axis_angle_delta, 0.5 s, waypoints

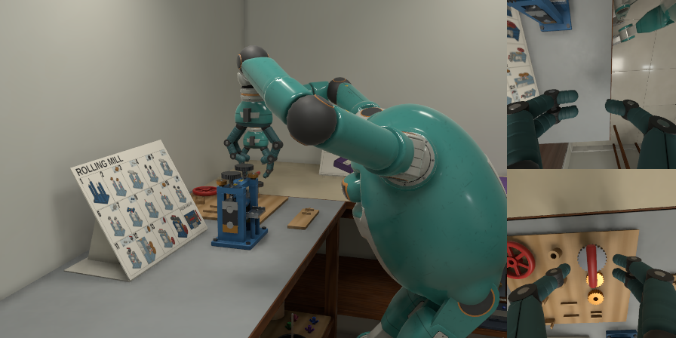R 453 -465 900, 0 1 -100, -96 27 0, 61, tips 0 -40 145, 12 39 146, -12 39 147. L 410 211 1076, 0 1 -100, -93 36 1, 34, tips 0 26 130, 12 -25 130, -12 -25 130. Base. Camera 313 1592 1369, 7 -97 -22, -100 -7 -1

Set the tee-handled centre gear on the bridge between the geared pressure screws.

right position: 0.1 0.1 -3.3; rotation: -0.99 -0.10 0.02 0.5; gripper: 6.1; thumb: 0.0 0.0 0.0; index: 0.0 0.0 0.0; middle: 0.0 0.0 0.0
left position: 0.0 0.0 0.0; gripper: 3.4; thumb: 0.0 0.0 0.0; index: 0.0 0.0 0.0; middle: 0.0 0.0 0.0
base: 0.0 0.0 0.0
